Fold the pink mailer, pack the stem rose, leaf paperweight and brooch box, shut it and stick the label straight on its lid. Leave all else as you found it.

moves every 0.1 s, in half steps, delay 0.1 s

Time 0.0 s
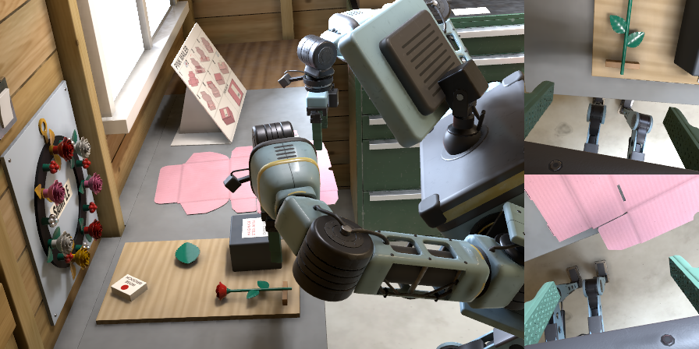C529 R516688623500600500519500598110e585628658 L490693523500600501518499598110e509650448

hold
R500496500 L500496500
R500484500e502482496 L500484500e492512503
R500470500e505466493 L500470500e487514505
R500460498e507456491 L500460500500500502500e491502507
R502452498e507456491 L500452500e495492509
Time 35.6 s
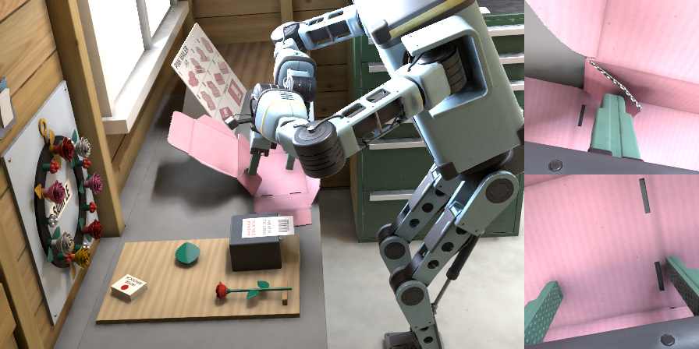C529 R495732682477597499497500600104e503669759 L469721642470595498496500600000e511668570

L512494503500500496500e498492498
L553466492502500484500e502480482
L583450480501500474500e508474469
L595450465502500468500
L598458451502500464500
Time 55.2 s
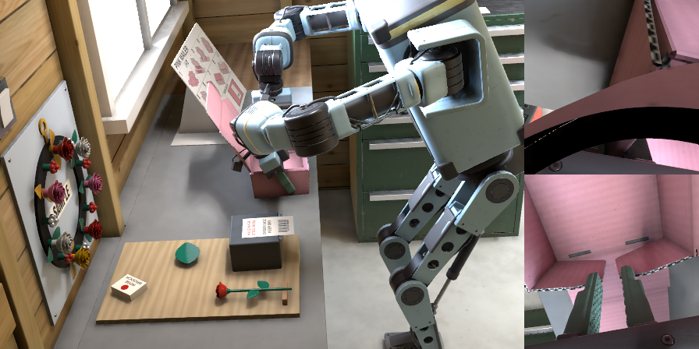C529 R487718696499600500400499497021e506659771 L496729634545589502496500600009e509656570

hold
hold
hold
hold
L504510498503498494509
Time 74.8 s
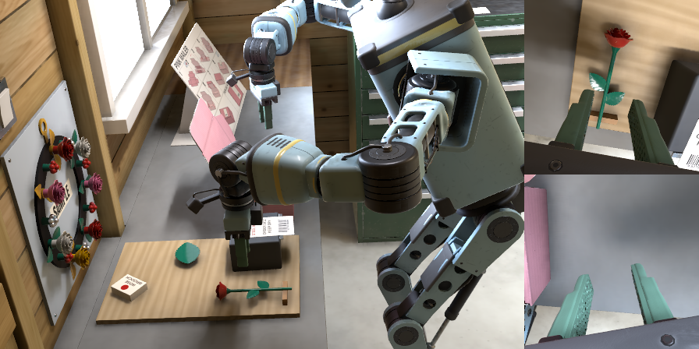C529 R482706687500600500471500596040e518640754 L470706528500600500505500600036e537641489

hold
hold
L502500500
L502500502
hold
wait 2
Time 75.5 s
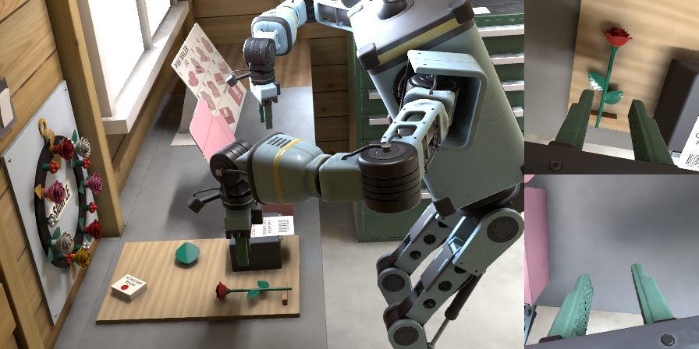C529 R482706687500600500471500596040e518640754 L470706528500600500505500600036e537641489

L490526497500492500500
L478552495500484500500
L474568495500482500500
L474568497500484500500
L484560498500488500500
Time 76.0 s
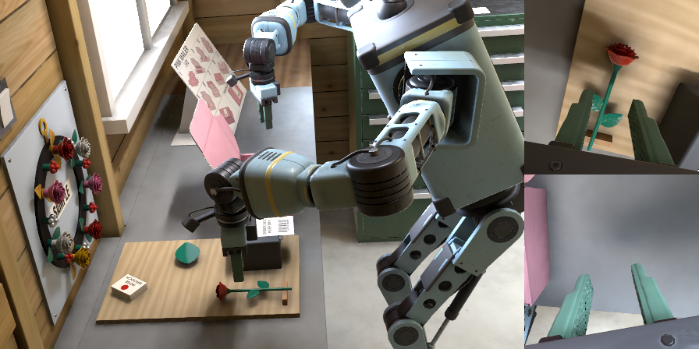C529 R482706687500600500471500596040e518640754 L465719527500600500493500600036e531645492

L492548499
L498538500
L500528500
L500516500
hold
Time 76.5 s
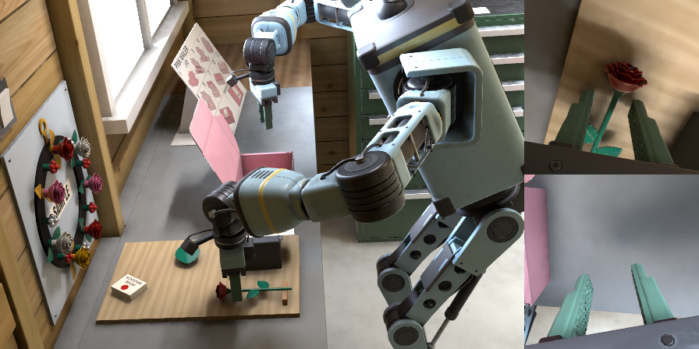C529 R482706687500600500471500596040e518640754 L464728527500600500490500600036e529648493

hold
L500500500500500500464
hold
hold
hold
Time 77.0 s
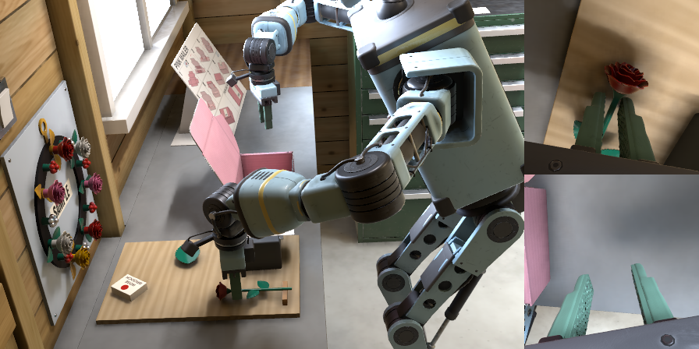C529 R482706687500600500471500596040e518640754 L464728527500600500490500600005e529648493

hold
hold
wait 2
L500480500e502486498
L500456500
L500426500
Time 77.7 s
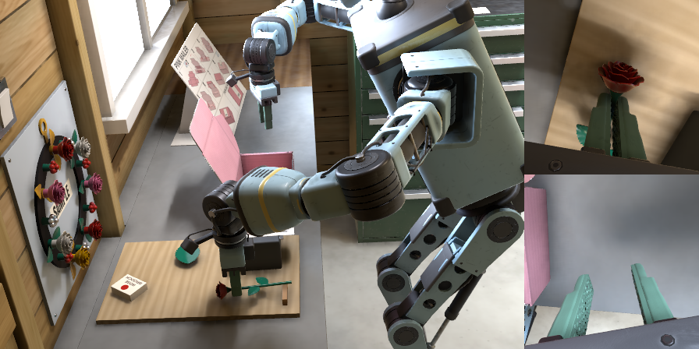C529 R482706687500600500471500596040e518639754 L464723527500600500490500600005e530645493

L502410504500502500500
L507414523500510500500
L515436546500520500500
L521464575500532502500
L528486600500544502500e472488515
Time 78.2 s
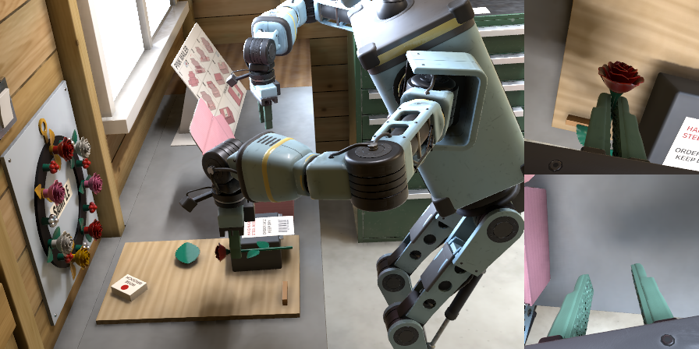C529 R482706687500600500471500596040e518640754 L467705537499600500505500600005e531641492

L533498613500550502500e461488522
L533500613502550504500e457492527
L531500612502548502500e450496532
L531500612502548502500e443496542
L531500614502550502500e438494549
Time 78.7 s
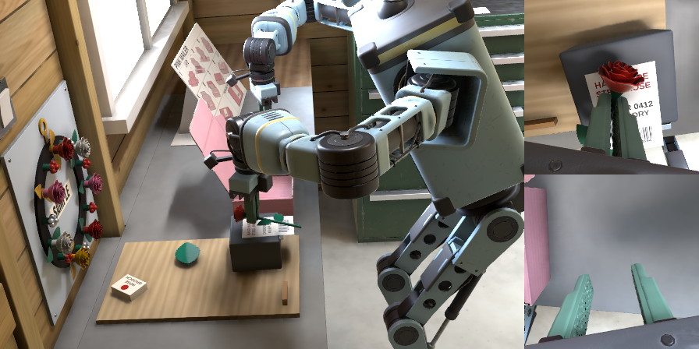C529 R482706687500600500471500596040e518639754 L476705567496600502549500587005e517639501

R500500500 L531500614504550502500e437494557
L529500612504550502500e436498567
L523500613504550502500e434498577
L519504615504550500500e436502585
L515502615504548500500e441502592
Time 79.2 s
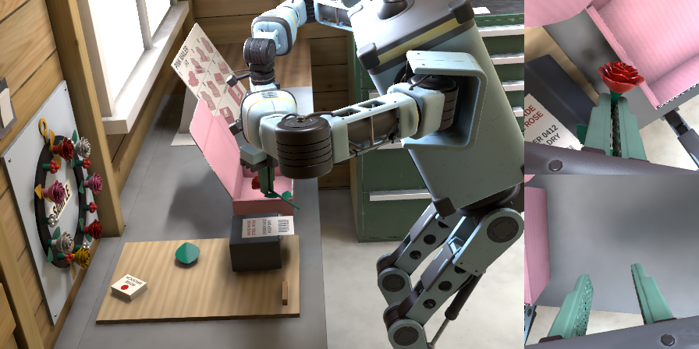C529 R482706687500600500471500596040e518640754 L483705598497600506583500555005e500638520

L513502614504548502500e448504595
L512504616504550502500e454506601
L510504616504550502500e461508604
L511506614504548500500e468510603
L508502604504542500500
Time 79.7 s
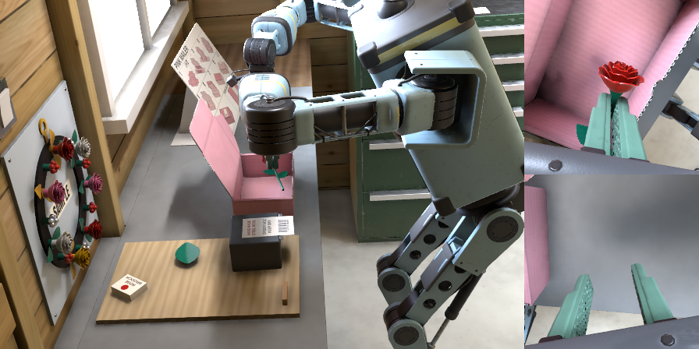C529 R482706687500600500471500596040e518639754 L486706630499600510599500512005e488640548

L508504584504536500500
L504498547504520502500
L502502514
L500500500500500500500
hold
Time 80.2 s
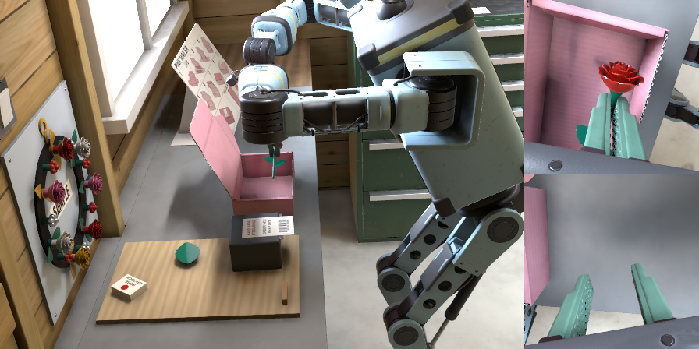C529 R482706687500600500471500596040e518640754 L487707641501599511600500495005e486642558

hold
hold
hold
L498500498
L498498498
hold
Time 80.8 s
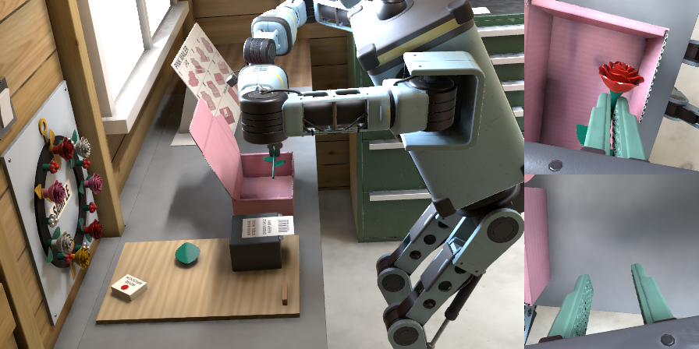C529 R482706687500600500471500596040e518640754 L487707641501599511600500495005e486641558

hold
hold
L502540498
L502580498
L504594498500498500500e502548504
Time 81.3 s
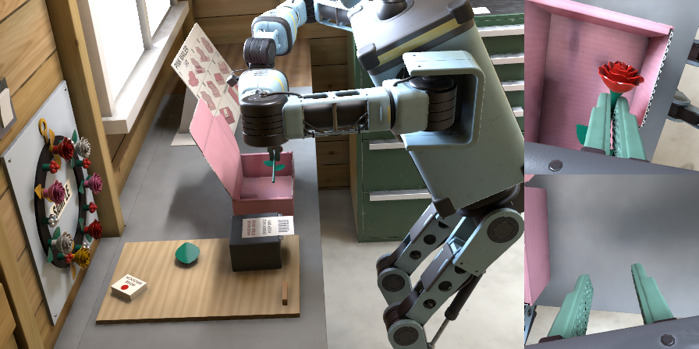C529 R482706687500600500471500596040e518640754 L487715641501599511600500496005e486647559

L502584498e503540506
L502564498
L502544498
L500520500
L498506500502500500519
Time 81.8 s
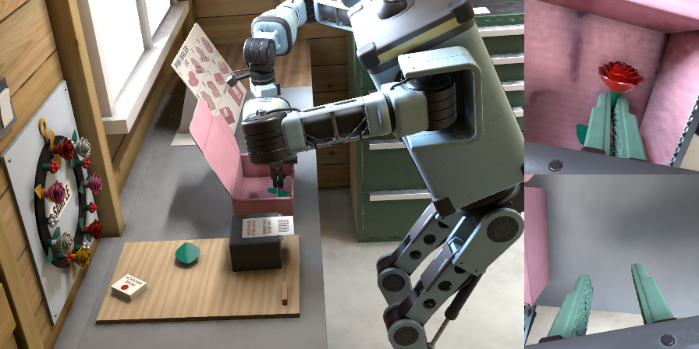C529 R482706687500600500471500596040e518639754 L487730640500599511600500496005e486654560

L500500500
L500498500500500500500
hold
L500500500
hold
hold
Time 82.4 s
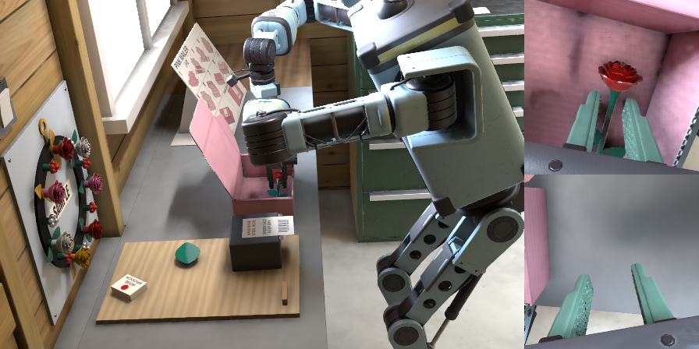C529 R482706687500600500471500596040e518639754 L487730640500599511600500496024e487655560

hold
L500476500
L500450500
L500424500
L501410494500500500540e497444488
L497416473500498500540
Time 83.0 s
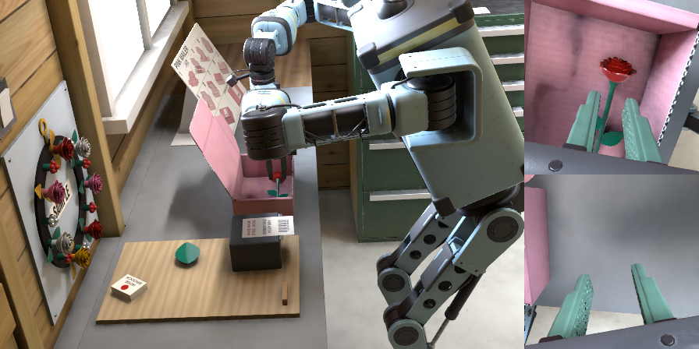C529 R482706687500600500471500596040e518640754 L487718640500599511600500496024e486646558

L496436449500498500540
L494464419500498500537
L490484394500496500500
L490494384500494498500e540492388
L492496384500494498500e547492391
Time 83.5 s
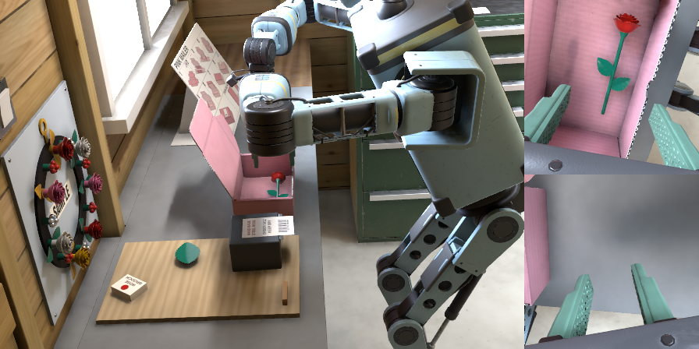C529 R482706687500600500471500596040e518639754 L486706620500599512600501499080e492640534

L492498384500496500500e557496392
L490500384500496500500e565500397
L483494385500496500500
L479500385500494500500
L473498388500494500500
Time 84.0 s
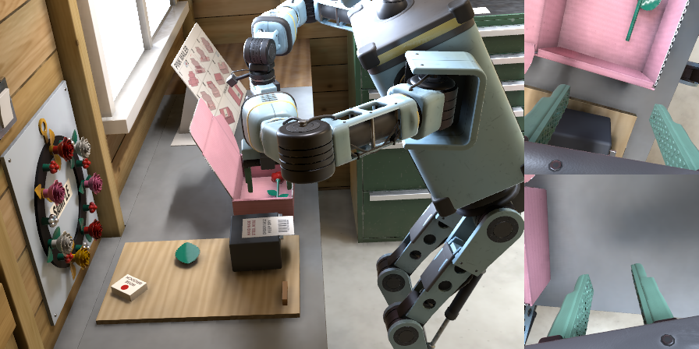C529 R482706687500600500471500596040e518640754 L482705589499599513600500504080e510640507

L466500395
L448500415500496500500e538498470
L423502436500494500500e509496493
L402500458500494500500e478498517
L388500473498494500500e455500537
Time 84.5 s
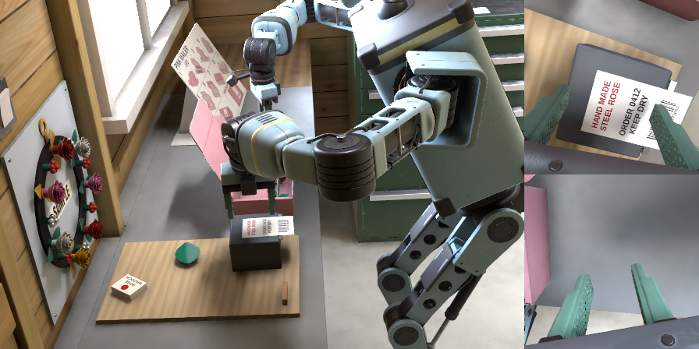C529 R482706687500600500471500596040e518640754 L468705566499599514600500508080e517641501

L384500478498494502500e448504544
L386500478500496502500e450500548
L400500480500496502500
L415496486500496502500
L451504492
